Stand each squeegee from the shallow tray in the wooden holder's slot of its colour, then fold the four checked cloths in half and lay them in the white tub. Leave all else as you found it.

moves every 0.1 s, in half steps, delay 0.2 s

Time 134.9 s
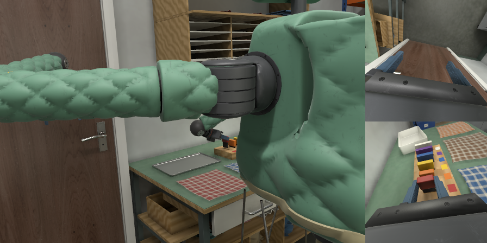C512 R556613665573544553559498419039e624522621 L383553527500600500417500444110e391514401

R503498499
hold
hold
hold
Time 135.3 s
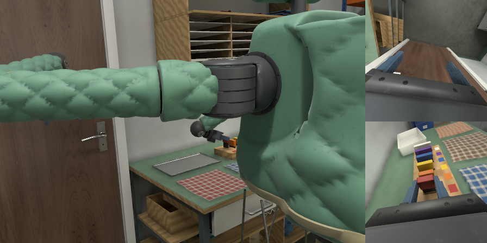C512 R557614665574542552558500418039e623523621 L383553527500600500417500444110e391514401

R503498499
R502500496
hold
R501500498
R503502499
R503504499
R503504499
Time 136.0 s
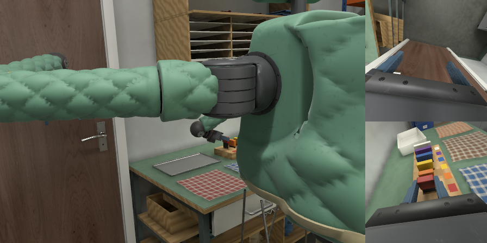C512 R557614665574542552558500418039e623523621 L383553527500600500417500444110e391514401

R503504499
R503504499
R503504499
R503504499
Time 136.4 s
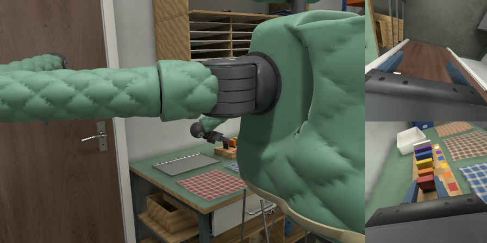C512 R557616665574542552558500418039e623524621 L383553527500600500417500444110e391514401

R503504499
R503506499
R503508499
R503508499
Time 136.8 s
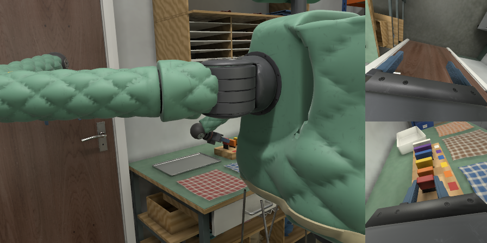C512 R557617665574542552558500418039e623525621 L383553527500600500417500444110e391514401

R503506499
R503506499
R503508499
R503508499
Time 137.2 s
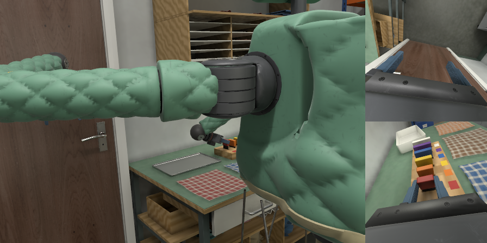C512 R557619665574542552558500418039e622526620 L383553527500600500417500444110e391514401

R503506499
R503504499
R503502499
R503502499
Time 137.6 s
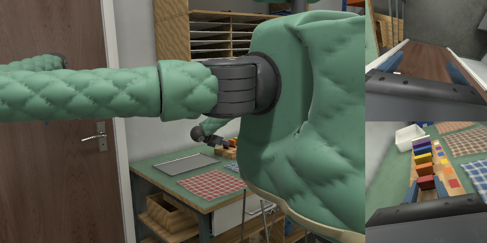C512 R557621665574542552558500418039e622527620 L383553527500600500417500444110e391514401

R503502499
R503502499
R503502499
R503504499
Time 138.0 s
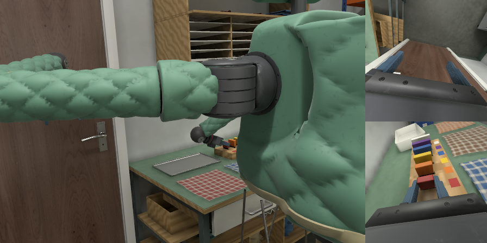C512 R557622665574542552558500418039e621528620 L383553527500600500417500444110e391514401

R503498499
hold
hold
hold
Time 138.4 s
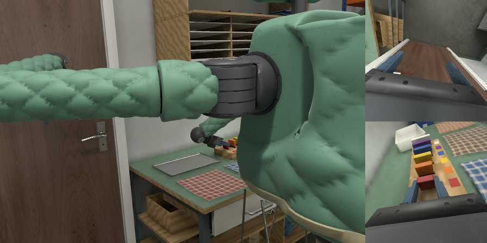C512 R557622665574542553558500418039e621528620 L383553527500600500417500444110e391514401

hold
hold
R503498499500500500521
hold
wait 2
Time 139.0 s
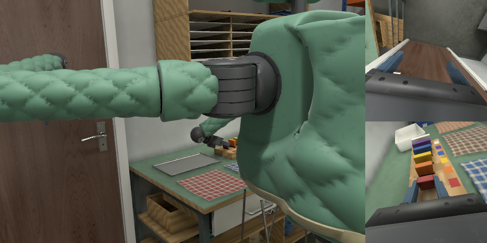C512 R557622665574542552558500418039e621528620 L383553527500600500417500444110e391514401

hold
hold
R501496498 L507498499500500500460
R499494497 L509498499500502500460
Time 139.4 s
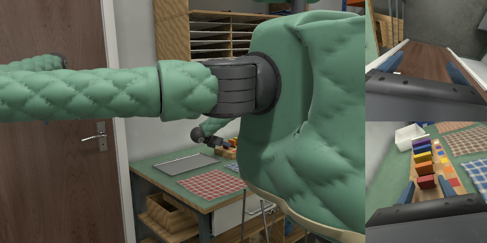C512 R557622665574542552558500418060e621528620 L383553527500600500417500444110e391514401

R497492497 L514502502500504500460
R493488495 L520504504500506500460
R490484494 L528508505500508500470
R487480490 L535510505500510500500
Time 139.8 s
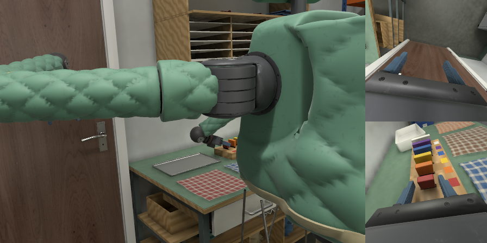C512 R556621664574542552558500418060e621528620 L384553527500600500417500445081e391514401

R486478488 L541514506500514500500
R484474485 L545516505500516500500
R483476482 L552518506500516500500
R482478482499500502500 L559522509500518500500
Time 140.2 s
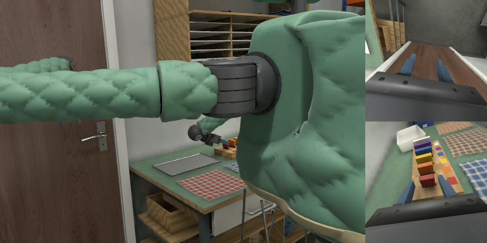C512 R553618663574542552558500418060e620527620 L391556529500600500413500451051e391515402

R483484478495500507500e481498499 L565526511500522500500
R485490474490500513500e489486500 L568530513500524500500
R489492468487500516500e496474500 L573532512502524501500e495510535
R492492460486500518500e502482501 L575534511500524500500e498512538
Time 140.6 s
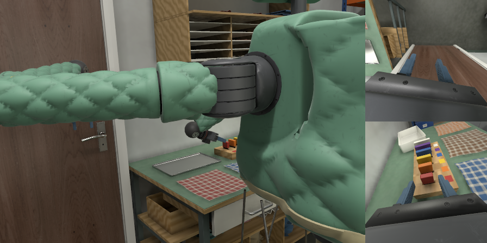C512 R549614659573544552558500418060e618525620 L402561531500600499407500464051e391517405

R495492455487500521500e514492502 L573532510500524500500e499514540
R499496450487500521491 L575536513500526500500e498520542
R502496447486500518500 L573536512500526500500e499520545
R504492443486500518500 L573536512500526500500e499518545
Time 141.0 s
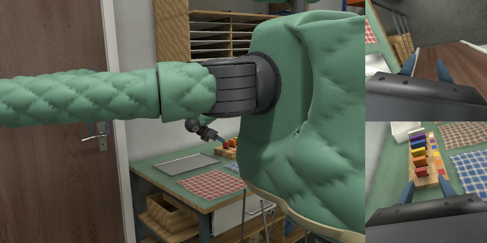C512 R546613651566558547558500419060e622519621 L417569533500600500402500481051e391519409

R507498440486502518500 L569540511500524500500e500516548
R508496438486502518500 L571540512500524500500
R508496438486500518500 L568536513500524500500
R509496435488500519500 L571538512501526498500
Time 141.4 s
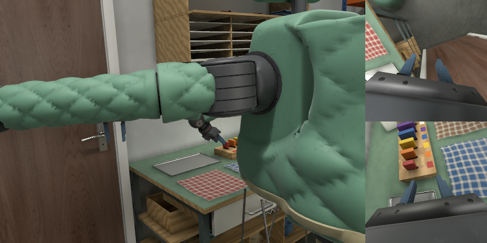C512 R546612641559569542558500419051e630519621 L429577536500600500400500497051e390522416

R511498435486500518500 L571540512501526498500
R510498437486500518500 L569540511500524500500
R509500437486500518500 L568542513500524500500
R508498438486502518500 L568540513500524500500
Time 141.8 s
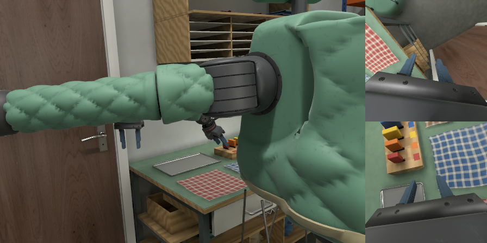C512 R548612628549580535558501418051e639521620 L443585538500600500401500515051e391526425

R506498442486500518500 L567540510500524500500e509522558
R504500443486500518500 L567542510500526500500e511524558
R502502447489500517500 L566542512500526500500e513528559
R501504449490500515500 L566544512500526500500e513528559
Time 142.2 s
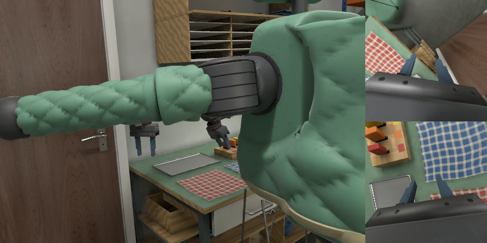C512 R549612615538589527558500418051e648524619 L458594541500600500405500532051e392531435

R501510451490500515500 L565542511502524501500
R501516451488500514500 L565542509502524501500
R500520452488500514500e517518496 L563544509500524500500
R499524450490500515500e510520496 L563548509500524500500
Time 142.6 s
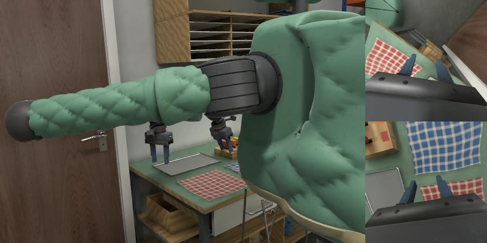C512 R549614603525595519558500419051e654526618 L473605544500600500414500551051e395536446

R500528452490502515500 L561544510501522498500
R501530455490500515500 L559546509501522498500
R499530459490500513500 L555544509500520500500
R499530461491500511500 L550540510500518500500
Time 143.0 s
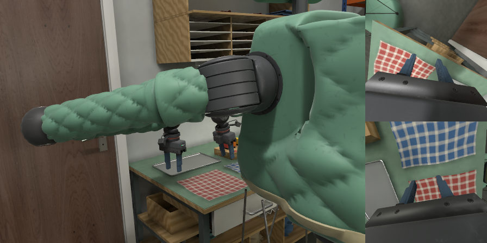C512 R549619593515598511558500418051e658530616 L486615546500600500424500565051e399542458

R498526467494500510500 L543534507500516500500
R499524470494500510500 L537532504502516501500
R501520472494500509500 L532526502502514501500e518514531
R501516477495500507500 L525520502501510498500
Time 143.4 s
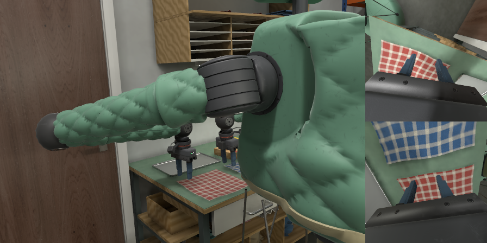C512 R549626586507600505558500418051e662535615 L497624549500600499434500575051e404548467

R499512480496500505500 L521518502501508498500
R497510486497500503500 L517514500500506500500
R497506490498500504500 L511508500500504500500
R499502493 L507504499500502500500
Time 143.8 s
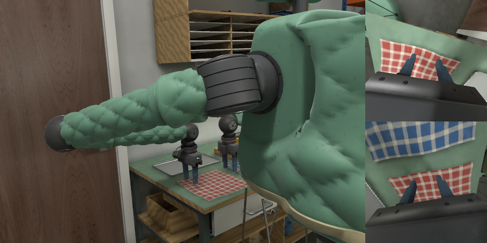C512 R549630581501600501558500418051e664538614 L502629550500600500440500580051e406551472

hold
R500498496
hold
hold
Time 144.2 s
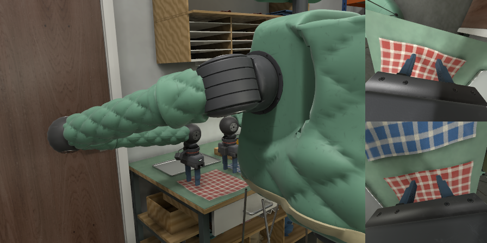C512 R549631580500600500558500418051e665539613 L504631550500600500442500581051e408552473

hold
hold
R499496497 L499496497
R497496497 L500494496
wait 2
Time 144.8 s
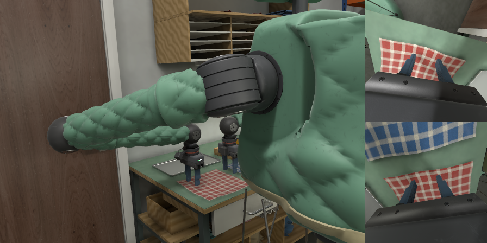C512 R549631580500600500558500418051e665539613 L504631550500600500442500581051e408552473

L499498497
hold
R501500498 L499500497
R499504497 L500504496
R499508497 L500508496
R500508496 L502510496
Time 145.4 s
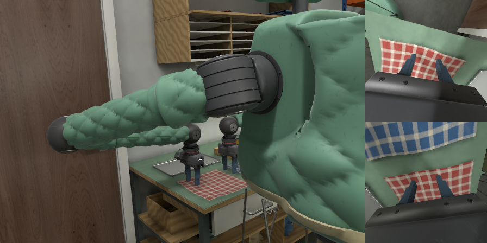C512 R549631580500600500558500418051e664539613 L504631550500600500442500581051e407552473

R502508496 L501510498
R502508496 L502510496500502500500
R502508496 L500510496
R500508496 L500508496
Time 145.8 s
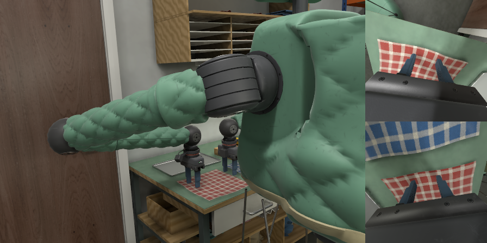C512 R549634580500600500558500418051e664541613 L504633550500600500442500581051e408553473

R499508497 L500510496
R499508497 L502510496
R501508498 L502510496
R501504498 L499506497
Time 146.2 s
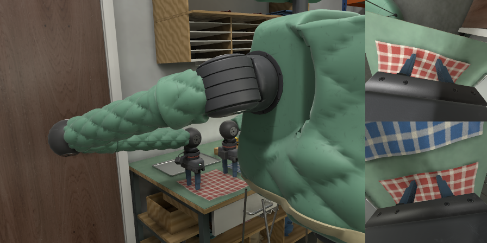C512 R549636580500600500558500418051e664542613 L504636549500600500443500582051e408555473

R499500497 L499502497
R499498497
hold
hold
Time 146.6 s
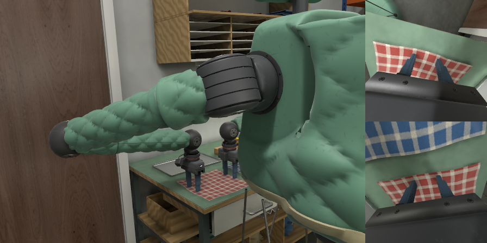C512 R549637580500600500558500418051e664543613 L504637549500600500443500582051e408556473

hold
R499500497 L501500498
R499502497 L499504497
R501502498 L499504497
R501502498 L499502497
R499502497 L501502498
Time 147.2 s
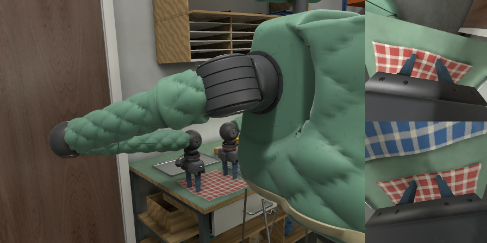C512 R549638580500600500558500418051e663543613 L504638549500600500443500582051e408556473

R500502496 L502504496
R500502496 L502504496
R499504497500500500494 L501504498500500500495
hold
R500502496 L501504498501500498495
